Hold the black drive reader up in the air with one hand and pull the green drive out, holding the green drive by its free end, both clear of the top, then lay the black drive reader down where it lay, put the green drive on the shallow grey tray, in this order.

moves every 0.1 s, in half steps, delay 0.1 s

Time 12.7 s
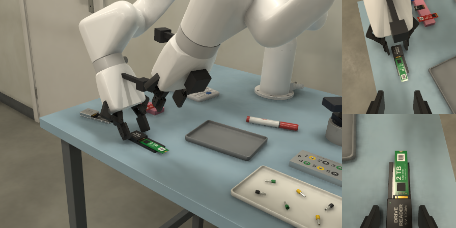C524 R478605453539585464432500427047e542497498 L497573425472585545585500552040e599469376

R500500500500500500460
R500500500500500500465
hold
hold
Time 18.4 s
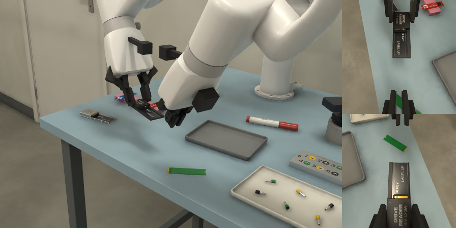C524 R480586454531585457419500441034e551486504 L501581420471586541581499559015e598469378

R492578495500472500500 L520520495494462490500
R494572494500480500500 L519520493494462490500
R495556499500488500500e478536478 L519518493495462491500
R497538499 L520518495495464491500
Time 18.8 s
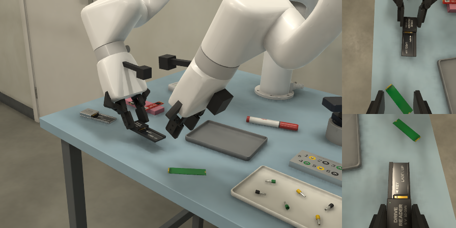C524 R478601453538585463430500428034e543496499 L505585419468590530563497578040e599469378

R500520500 L520518495494464490500
L520518495496462489500
L523518495496462489500
L522520494496462489500
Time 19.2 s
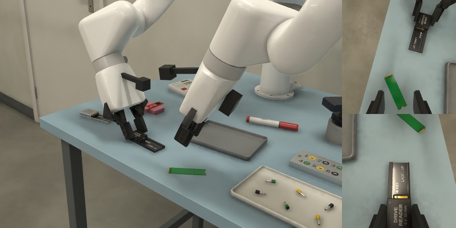C524 R478605453539585464431500427034e542497498 L509589418468593518541496591040e599469378

R500500500 L522518494494464490500
L522520494494464490500
L520518495495466491500
L516516495495468491500
